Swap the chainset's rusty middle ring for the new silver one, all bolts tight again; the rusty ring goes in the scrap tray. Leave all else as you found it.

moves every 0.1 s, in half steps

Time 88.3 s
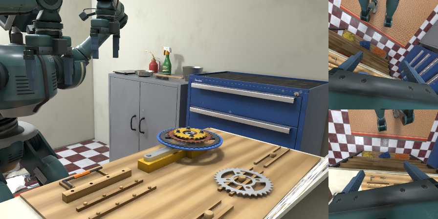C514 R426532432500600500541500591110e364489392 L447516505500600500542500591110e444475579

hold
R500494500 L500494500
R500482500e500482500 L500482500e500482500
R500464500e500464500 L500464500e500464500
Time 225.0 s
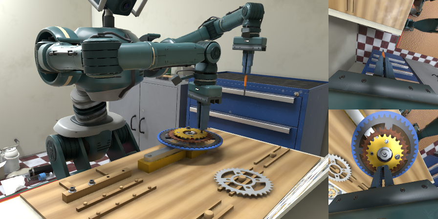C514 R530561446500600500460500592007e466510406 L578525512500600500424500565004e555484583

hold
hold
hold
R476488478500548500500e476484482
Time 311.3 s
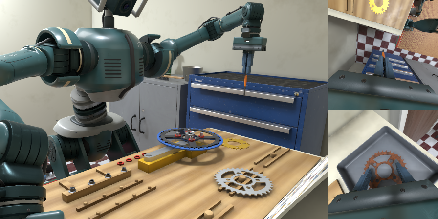C514 R465577300520577439405500468069e404521388 L578525512500600500424500565004e555484582

R500458500
R500452500502502498500
R504432506510508496500
R514416518516514492500
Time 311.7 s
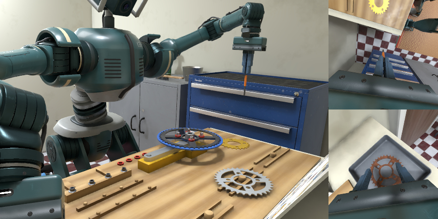C514 R465564301519579441404503472069e403518388 L578525512500600500424500565004e555484582

R538436544518518492500
R559470571520518492500
R571494581520518494500
R571502583518518494500
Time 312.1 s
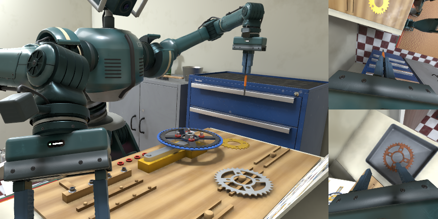C514 R477558315517585450402511486069e407514387 L578525512500600500424500565004e555484582

R573504585516518494500e534490498
R573502585516520494500
R573502585518520494500
R573502585518518496500
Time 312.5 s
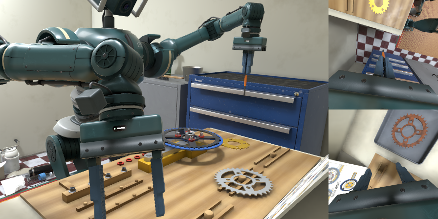C514 R491559331514589457401516500069e415513386 L578525512500600500424500565004e555484582

R571502585518518496500
R573502585516520496500
R573504585516520496500
R573502585516520498500
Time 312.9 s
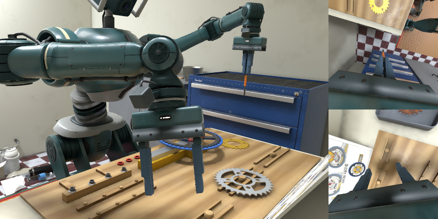C514 R508559351511594467403517518069e428512387 L578525512500600500424500565004e555484582

R571502585518520498500
R571500585516520498500
R571502585516520498500e576492523
R573500585516520500500
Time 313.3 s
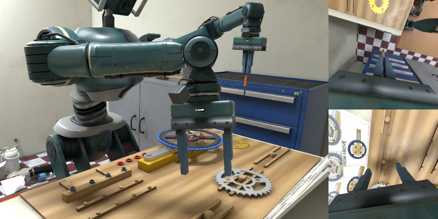C514 R523559369507597477407515534069e443512391 L578525512500600500424500565004e555484583

R573500585516520500500
R573502587514520500500
R573500587514520500500
R571502585514520500500
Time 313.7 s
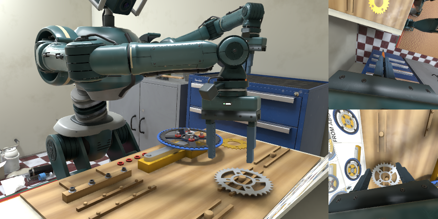C514 R538560387504599487413510549069e459511400 L578525512500600500424500565004e555483583

R569510581516522502500
R561526573516524502500
R540560548514524502500
R516584522512520502500
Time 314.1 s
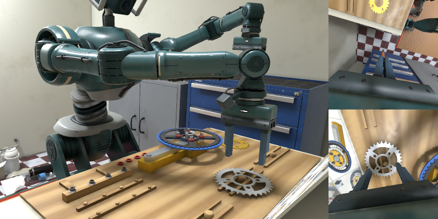C514 R548568400500600497423502564069e474514413 L578525512500600500424500565004e555483583

R502566504508512502500
R500530500
hold
hold
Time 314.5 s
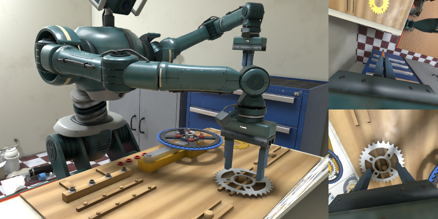C514 R549575400500600500425500566069e475519414 L578525512500600500424500565004e555483583

hold
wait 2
R500500500
R500504498
R500510496
